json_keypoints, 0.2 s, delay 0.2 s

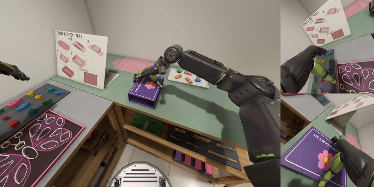R 521 -42 847, 0 -3 -100, 39 92 -3, 96, tips 14 -37 105, 21 130 107, 4 131 108, -13 131 104, -30 122 87. L 331 437 999, 0 0 -100, -100 1 0, 96, tips 15 12 123, 21 -106 124, 4 -106 125, -13 -107 122, -28 -104 102. Base. Head 0 45. Camera 99 2 1204, 71 0 -70, 0 -100 0
{"right": {"points": [521.0, -38.0, 967.3, 498.5, -95.0, 848.9, 543.2, 12.0, 845.7], "thumb": [13.9, -37.4, 104.7], "index": [21.0, 129.6, 107.3], "middle": [3.8, 130.6, 108.5], "ring": [-12.7, 130.8, 104.4], "little": [-30.1, 121.9, 87.2]}, "left": {"points": [330.9, 436.2, 1119.2, 273.0, 436.8, 999.1, 389.0, 436.2, 999.2], "thumb": [15.0, 12.0, 123.1], "index": [21.1, -105.6, 124.2], "middle": [4.0, -106.2, 125.3], "ring": [-12.6, -106.9, 121.5], "little": [-28.1, -104.4, 102.2]}, "base": [0.0, 0.0, 0.000], "head": [0.000, 0.784]}

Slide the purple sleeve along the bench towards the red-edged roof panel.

{"right": {"points": [505.0, -80.7, 959.7, 477.3, -130.2, 839.1, 534.3, -29.2, 840.3], "thumb": [15.6, -35.4, 107.6], "index": [20.9, 129.4, 107.5], "middle": [3.8, 130.8, 108.4], "ring": [-12.6, 130.4, 104.5], "little": [-30.2, 123.4, 85.6]}, "left": {"points": [332.6, 436.5, 1118.6, 274.6, 437.1, 998.6, 390.6, 436.5, 998.6]}}
